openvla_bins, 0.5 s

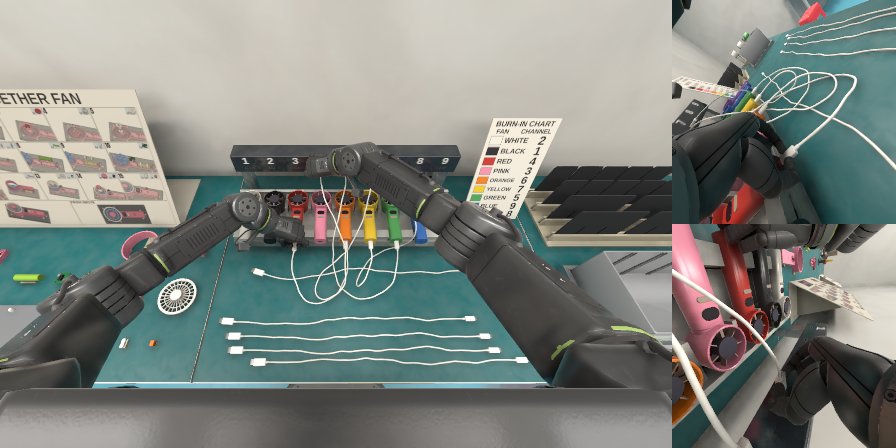R -45 -150 769, -1 -16 99, -100 9 0, 5, tips 17 26 90, 15 50 92, 5 38 52, -9 36 47, -18 35 43. L -111 60 746, 4 45 89, -100 -5 7, 2, tips 18 -28 91, 15 -48 91, 6 -38 52, -9 -37 47, -19 -35 42. Base. Head 0 56. Camera 696, 0 -56 -83

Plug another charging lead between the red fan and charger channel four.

129 128 128 128 128 128 0 127 124 131 127 130 130 128 128 128 128 128 128 128 128 128 128 127 129 128 127 129 0 128 128 128 128 128 128 128 128 128 128 128 128 128 128 128 128 128 128 128 128
